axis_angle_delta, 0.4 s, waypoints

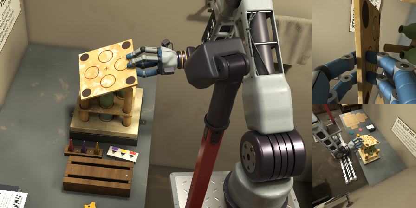R 692 312 1080, -1 100 -9, 17 -9 -98, 2, tips 18 -10 146, 18 8 145, -18 8 145, -18 -10 147. Base. Camera -454 435 2054, 70 -13 -70, -10 -99 9

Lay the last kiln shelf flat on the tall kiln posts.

position: 3.7 -1.6 -3.6; rotation: 0.71 0.48 -0.52 16.2; gripper: 0.0; thumb: 0.0 2.8 -1.8; index: -0.1 -3.7 -2.5; middle: -0.1 -3.5 -2.4; ring: 0.0 3.9 -2.9
base: 0.1 0.0 0.0
